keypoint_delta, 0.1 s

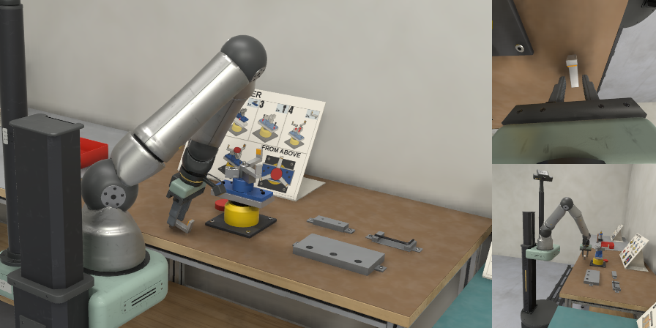R -146 809 1910, -30 94 15, -47 -1 -88, 32. Base. Camera 1691, 1 32 95, 100 -4 0

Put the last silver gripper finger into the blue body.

R499502500500499500500499500 B500500500
